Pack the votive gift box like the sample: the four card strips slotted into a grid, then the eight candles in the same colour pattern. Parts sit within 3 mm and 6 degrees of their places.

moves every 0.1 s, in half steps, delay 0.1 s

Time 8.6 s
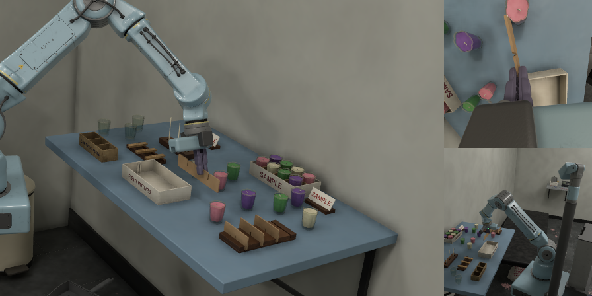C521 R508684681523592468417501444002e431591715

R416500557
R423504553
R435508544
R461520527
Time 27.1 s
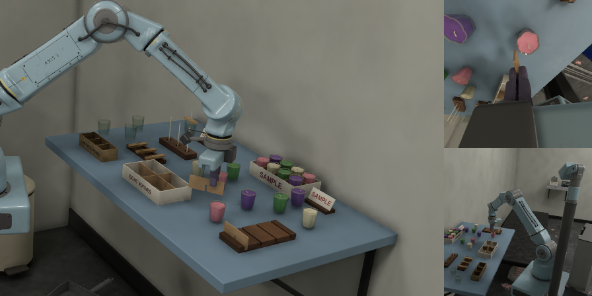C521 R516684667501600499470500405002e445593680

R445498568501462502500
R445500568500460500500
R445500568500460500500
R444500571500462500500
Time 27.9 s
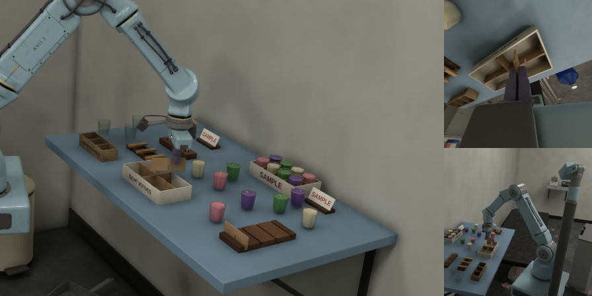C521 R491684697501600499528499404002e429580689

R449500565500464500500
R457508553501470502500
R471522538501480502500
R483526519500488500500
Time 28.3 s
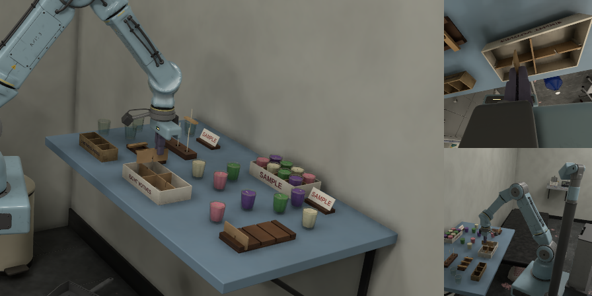C521 R480685710501600499553499415002e424577693

R492520507
R498510501
R502506499
hold
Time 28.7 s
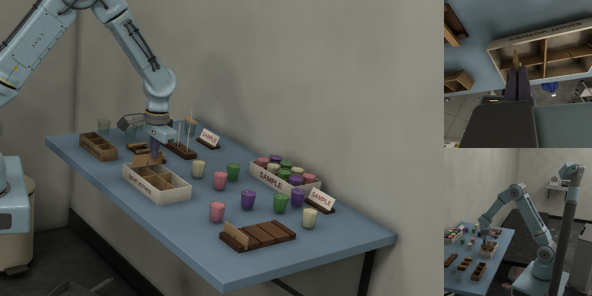C521 R477689713501600499557499418002e425578695

hold
hold
R503508501
R505520502503502501500
R504530501
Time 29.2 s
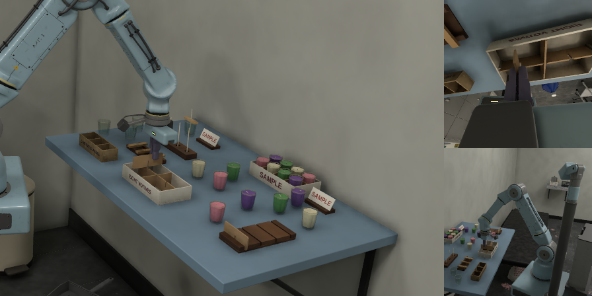C521 R478690713501600499557499418002e426579695

R502532499
R498532501
R501528502
R500518500
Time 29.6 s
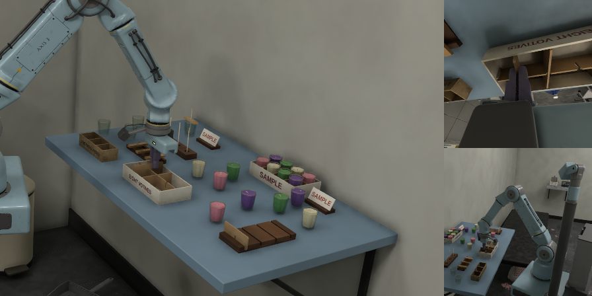C521 R478697713500600500556500417002e430582696

R498508501499500498510
R499502503499500498508
R499500503
R498500501
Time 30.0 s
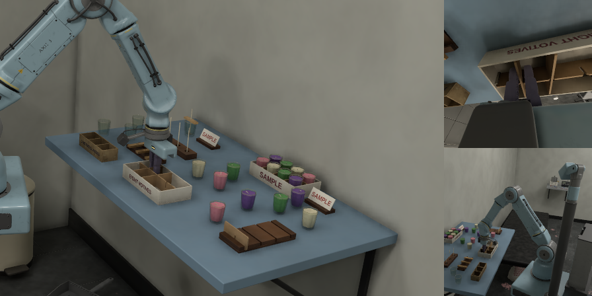C521 R478700713501600500556499417014e431584697

R498500501
hold
hold
hold
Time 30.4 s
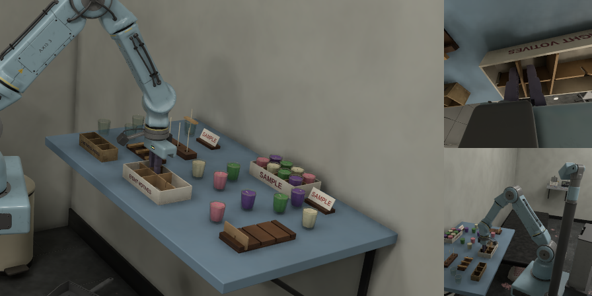C521 R478700713501600500556499417014e431583697

hold
hold
hold
R501478502
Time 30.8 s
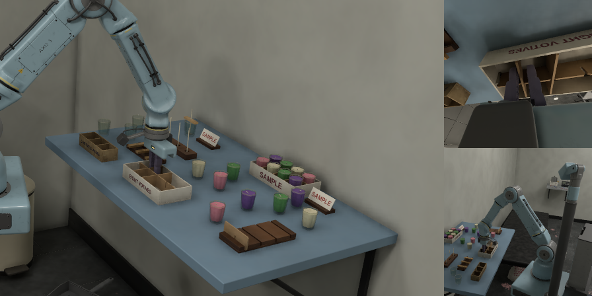C521 R478700713501600500556499417014e431583697

R500454500e471478497
R505438490500506500500
R517436475501514502500
R531458451501524502500
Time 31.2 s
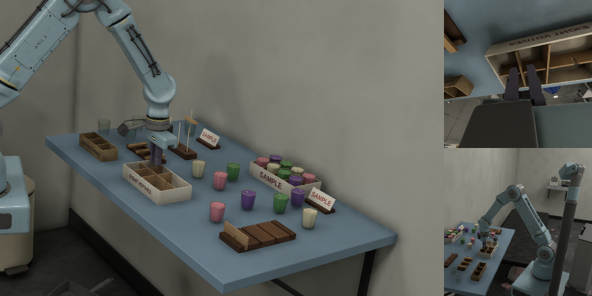C521 R478691713501600500555499416014e426579696

R543488434500534500500
R548502426500538500500
R548504426500538500500
R548502426500538500500
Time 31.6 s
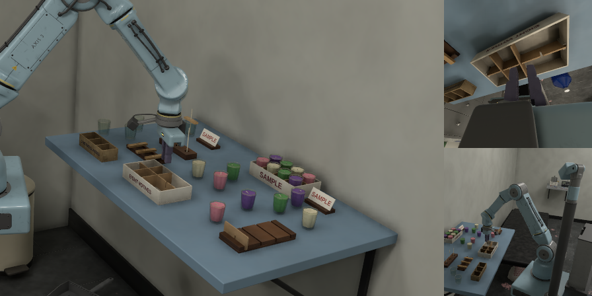C521 R487686700501600500534500406014e428579691

R547502424500540500500
R546502426500538500500
R548502426500538500500
R550502425500540500500
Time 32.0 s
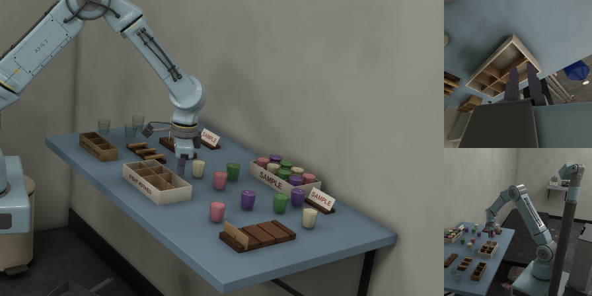C521 R497686684501600500506500400014e434583686

R547502428500538500500
R548502426498538501500
R547504424500538500500
R547502424500540500500
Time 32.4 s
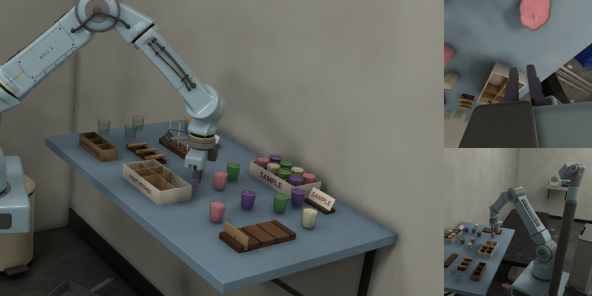C521 R508687668500600500476500403014e442589681

R548502426500540500500
R548502426500538500500
R546504426500538500500
R547502424499538498500
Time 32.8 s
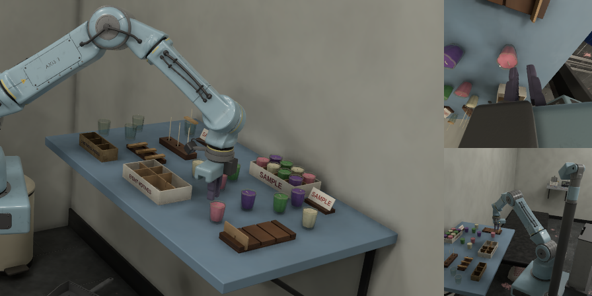C521 R519687652500600500449500414014e450598674

R547502428499538498500
R545502429500538500500
R541506435500534500500
R531514451500526500500
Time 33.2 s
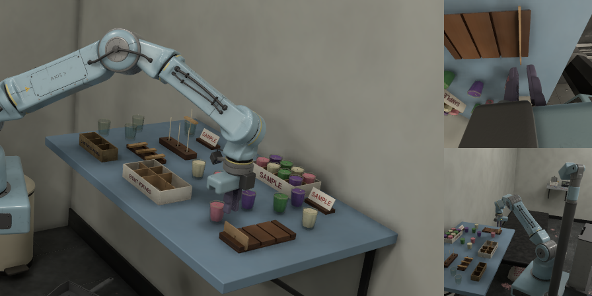C521 R529687636500600500426500433014e458610666

R522520465500518500500
R513518483
R504512494
R500506500
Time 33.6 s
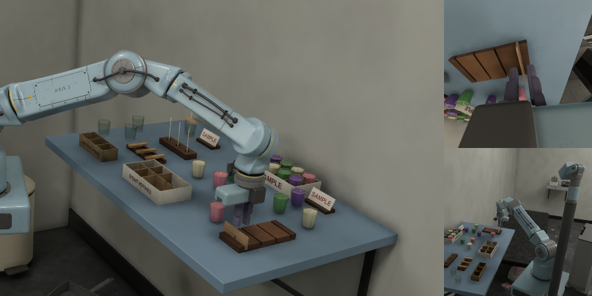C521 R535691628500600500417500444014e463620660

hold
hold
R501514502
R501528502
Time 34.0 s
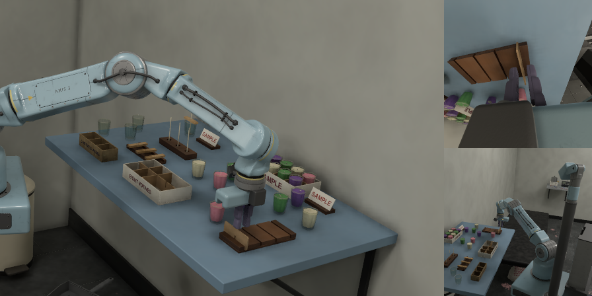C521 R535692628500600500417500444014e463620660

R498532501
R497526499
R496520499498502501500
R497514497
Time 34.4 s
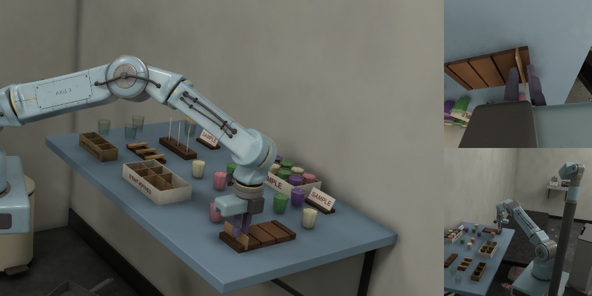C521 R534698628500600500418500443014e464622660

R497506499500500500500
hold
hold
R500498500500500500486
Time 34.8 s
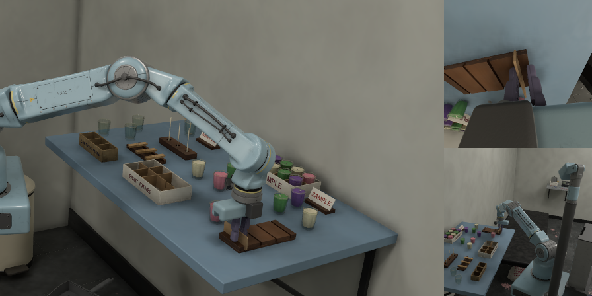C521 R534700627500600499417499444014e464622661

hold
R500500500
hold
hold
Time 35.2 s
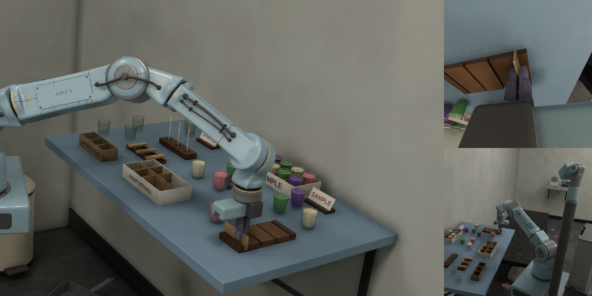C521 R534699627500600499417499444002e464622661

hold
R500498500
R500478500
R501454502
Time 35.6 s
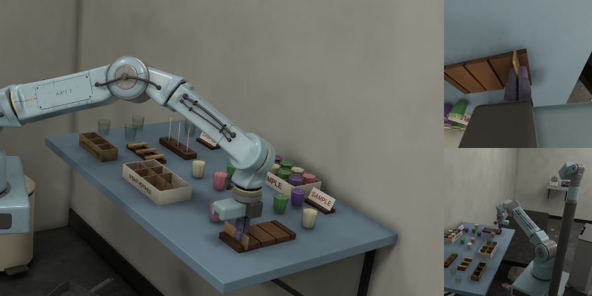C521 R534699627500600499417499444002e464622661

R493434511500492500500
R486432522500484500500
R475452538500474500500
R467482552500466500500
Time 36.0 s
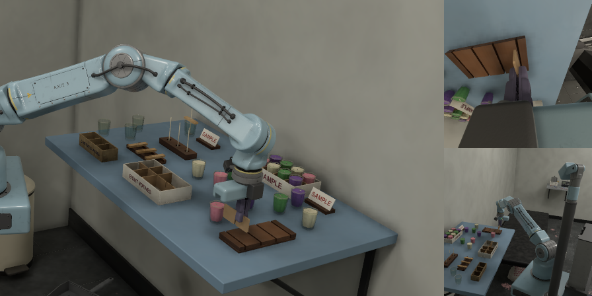C521 R533687630500600499421500439002e461615662

R466496559500462500500
R465498557500462500500
R464500555500462500500
R465500557500460500500
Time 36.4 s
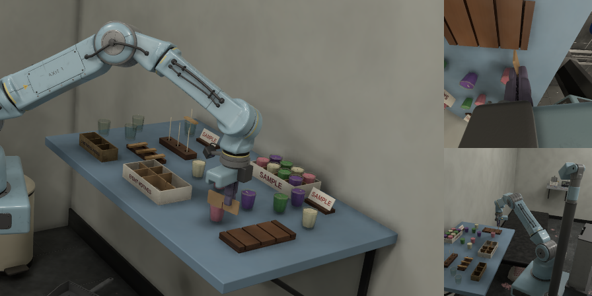C521 R525684641501600499440500420002e454603669

R466500559500460500500
R465500557498462501500
R463500558501462502500
R464498555501462502500e475472526
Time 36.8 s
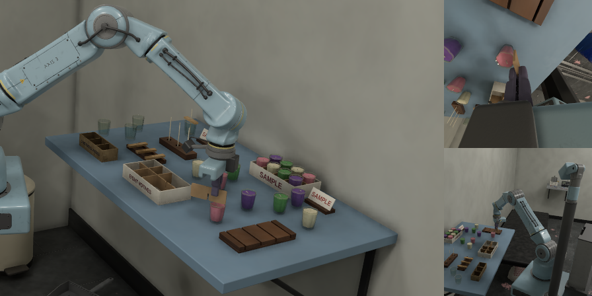C521 R517685654501600499466499406002e448595674

R465500557500462500500
R465500557500462500500
R465500557500462500500
R466500554500462500500
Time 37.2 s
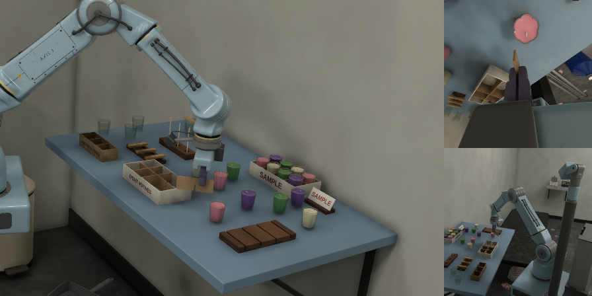C521 R509685666501600499495499400002e442589679

R465500557500462500500
R465500557500462500500
R465500557500462500500
R465500557500462500500
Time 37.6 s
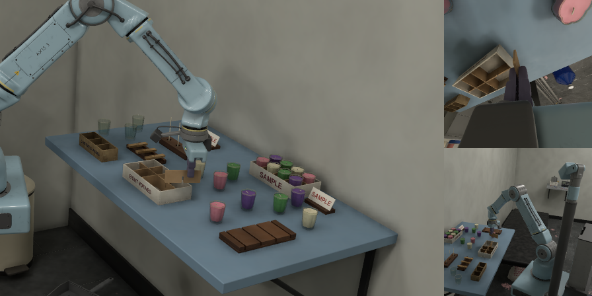C521 R501685678501600499524499403002e436584682

R466500554500464500500
R469502549500466500500
R475516538500474500500
R483526525500484500500
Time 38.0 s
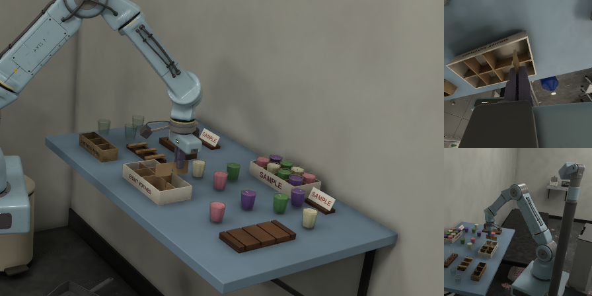C521 R494685690501600499550499413002e432581685

R492524513501492502500
R499514504
R500508500500500500500
hold
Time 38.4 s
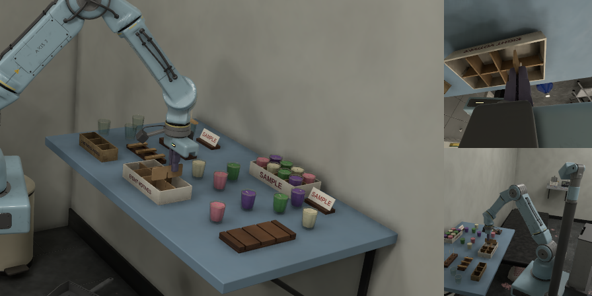C521 R491689693501600500556499417002e433582686

R500500500
hold
hold
hold
R499510498
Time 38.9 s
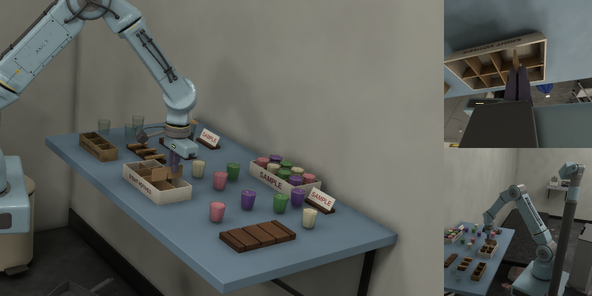C521 R491690693501600499556499417002e433582686

R499520496
R499530498
R500532500
R500532500
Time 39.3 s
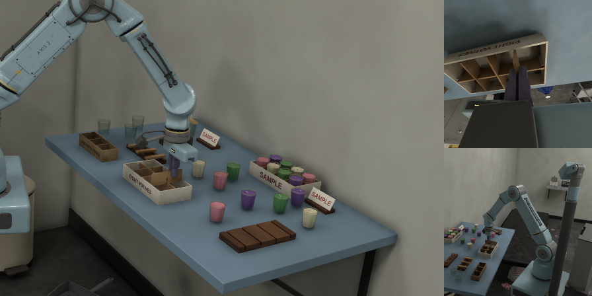C521 R491694693501600499556499417002e435584686

R500528500
R500518500
R500508500500500500510
R499502503500500500508
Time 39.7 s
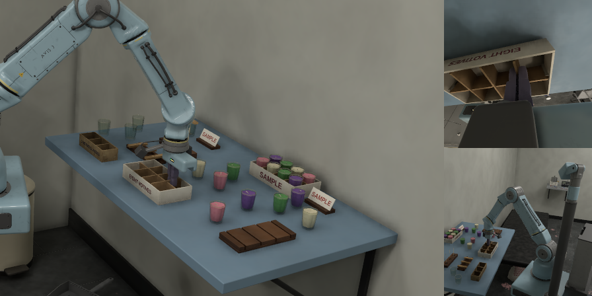C521 R491700693501600499556499417002e438587687

hold
R499500503
hold
hold
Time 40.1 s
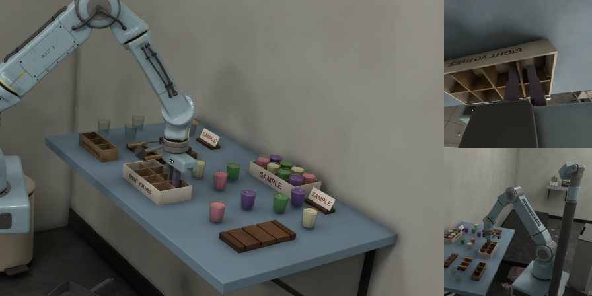C521 R491700693501600499556499417014e438587687

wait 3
R501480502
R501456502
R508438497501502497500
R525432491503504497506
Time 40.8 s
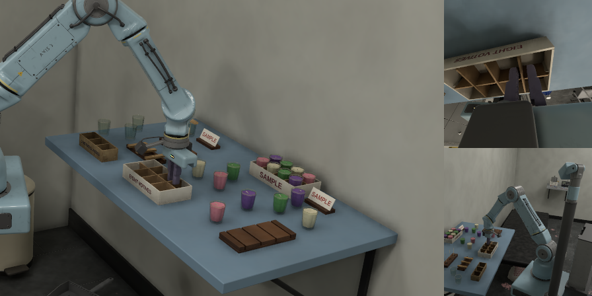C521 R491695694501600499556499417014e436585687

R557454480507508491500
R587482471509514484511
R602498464509516482500
R604498463510516481506
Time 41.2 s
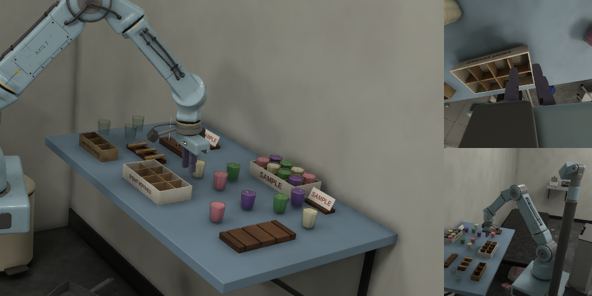C521 R503686690508600504551499414026e435584683

R604500463510516481500
R604500463508518480505
R604500465508518480500
R604500463507518478505
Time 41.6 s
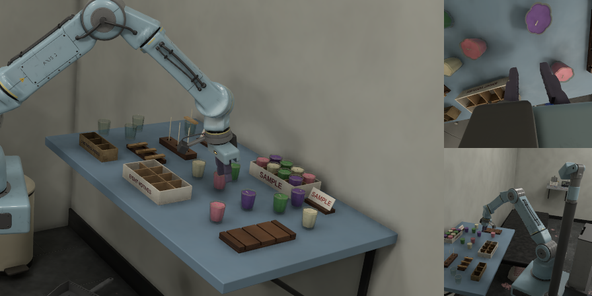C521 R525685683522597509540499408037e445592677

R606502463507516478500
R606500465505516479505
R604500465505518479500
R604500465505518479505
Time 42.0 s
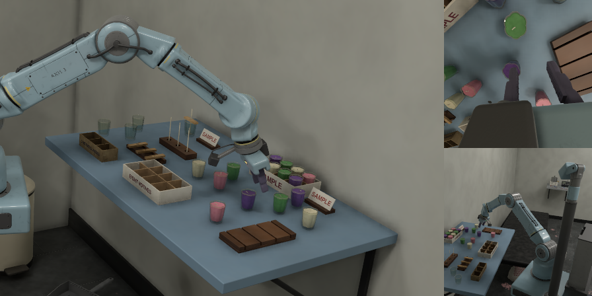C521 R548685675537592510528499404047e455604673

R598502465503516480500
R587502469502514482500
R564512477502510487500
R538522487501508491500
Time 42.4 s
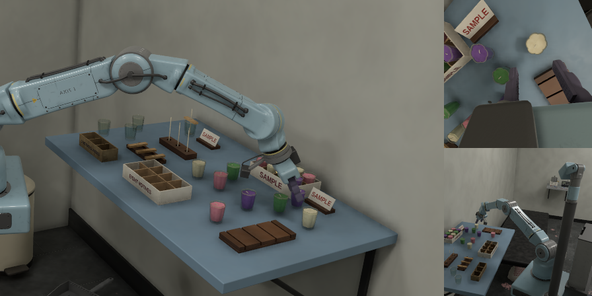C521 R569685669551586508517499401052e464621670

R519520493
R506512500
R500506500499500498500
hold
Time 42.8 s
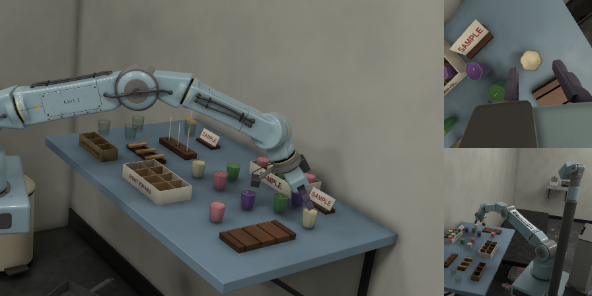C521 R574688667554584507513499401052e467629670

hold
R507512502
R514524504500502500497
R516530503
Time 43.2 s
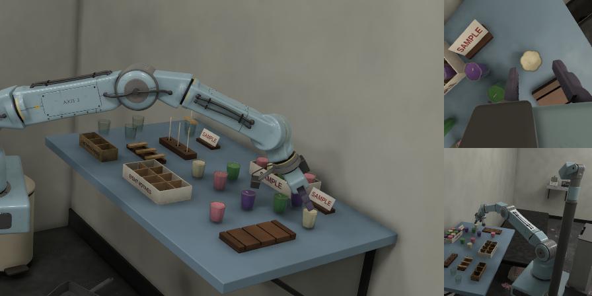C521 R575689667555583506514499401052e467630670

R515522501500502500494
R511516496
R508512493
hold
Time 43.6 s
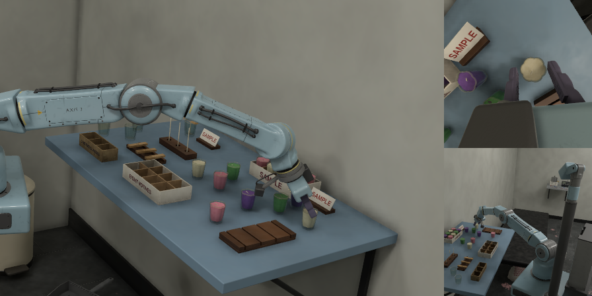C521 R578695667554584506512499401045e470638670

hold
hold
R500500500500500500460
R500500500500500500460
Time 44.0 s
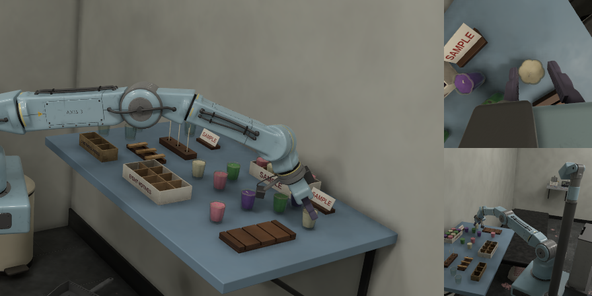C521 R578695667555584506512499401045e470640670

R500500500500500500460
R500500500500500500490
R500500500500500500490
R500500500500500500490
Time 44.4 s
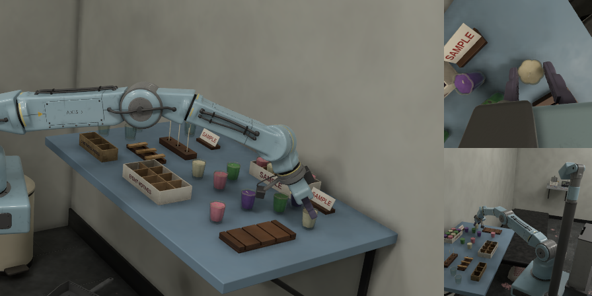C521 R578695667555584506512499401038e470640670

R500488500
R500468500
R500442500
R498426501
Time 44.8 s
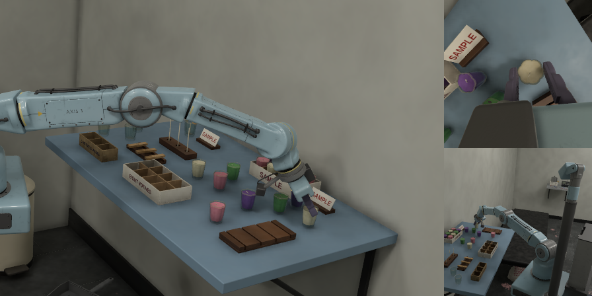C521 R578692667555584506512499401038e470638670

R487434505
R470460513500502500500
R460478518500504500500
R456484520500504500500
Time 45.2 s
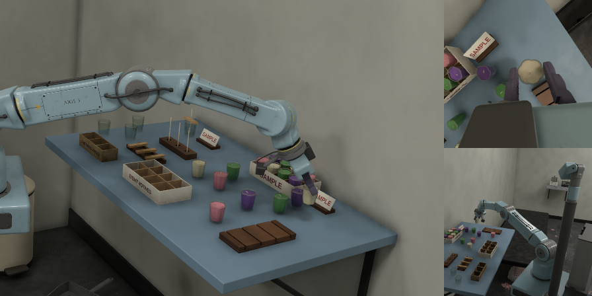C521 R575679668555584505511499401038e467627671

R449488524500504500500
R434496530500506500500
R423500534500508500500
R412500539501508502500
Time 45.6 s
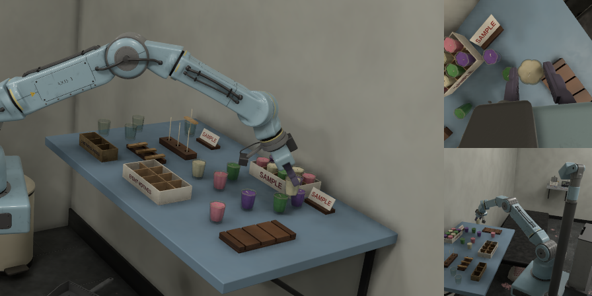C521 R564677673555583504508499400038e458609675

R405500542501510502500
R403500543499510503500
R401500543499510503500
R401502543500508500500
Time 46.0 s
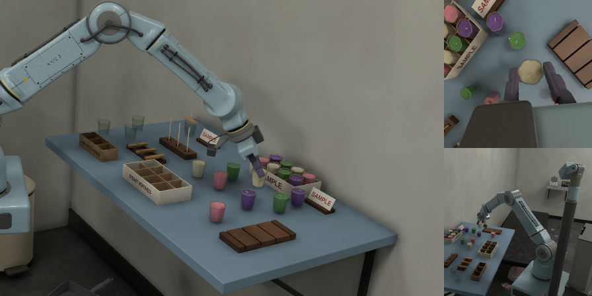C521 R543677681555583500501500400038e445593684

R399502544500510500500
R399500544499510503500
R401500545499510503500
R405502542500510500500
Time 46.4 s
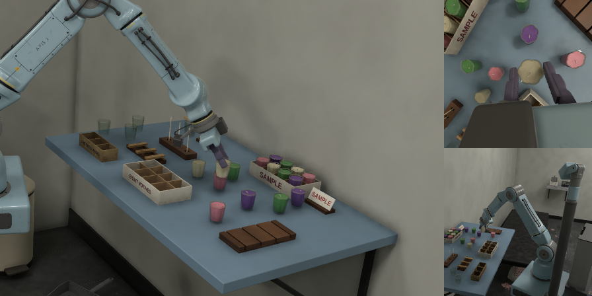C521 R521677690555583496493500400038e431582694

R403502545500510500500
R407500543500508500500
R420502537499506503500
R443510524499506503500
